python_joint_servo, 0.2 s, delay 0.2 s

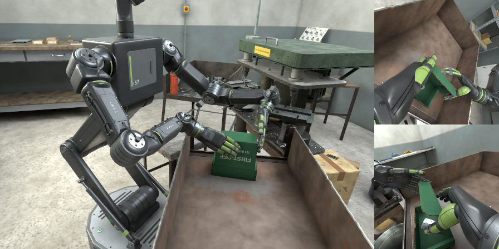R joints 50 16 -94 108 -12 -69 139, 435 119 757, 28 70 -66, 95 -29 10, 89, tips 16 -6 125, 21 99 126, 4 98 125, -13 99 122, -28 99 105. L joints 41 27 -15 63 87 -103 21, 476 182 811, -69 -66 -31, -69 47 55, 29, tips 55 -104 75, 27 -143 97, 5 -153 102, -17 -145 97, -40 -123 85. Torso joints 329. Base. Camera 740 -744 1253, -46 79 -41, 86 51 2
right.servo_j([0.881, 0.284, -1.636, 1.876, -0.204, -1.212, 2.419])
right.gripper.move(0.089)
right.move_thumb(0.016, -0.006, 0.125)
right.move_index(0.021, 0.099, 0.126)
right.move_middle(0.004, 0.098, 0.125)
right.move_ring(-0.013, 0.099, 0.122)
right.move_little(-0.028, 0.099, 0.105)
left.servo_j([0.716, 0.467, -0.263, 1.095, 1.511, -1.804, 0.364])
left.gripper.move(0.029)
left.move_thumb(0.055, -0.104, 0.075)
left.move_index(0.027, -0.143, 0.097)
left.move_middle(0.005, -0.153, 0.102)
left.move_ring(-0.017, -0.145, 0.097)
left.move_little(-0.040, -0.123, 0.085)
torso.move(0.329)
base.move(0.000, 0.000, 0.000)

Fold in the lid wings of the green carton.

right.servo_j([0.968, 0.219, -1.708, 1.841, -0.120, -1.242, 2.260])
right.gripper.move(0.073)
right.move_thumb(0.015, 0.000, 0.126)
right.move_index(0.021, 0.095, 0.126)
right.move_middle(0.004, 0.097, 0.125)
right.move_ring(-0.013, 0.093, 0.122)
right.move_little(-0.028, 0.095, 0.107)
left.servo_j([0.723, 0.513, -0.320, 1.109, 1.518, -1.806, 0.397])
left.gripper.move(0.030)
left.move_index(0.026, -0.143, 0.098)
left.move_middle(0.004, -0.153, 0.101)
left.move_ring(-0.017, -0.143, 0.099)
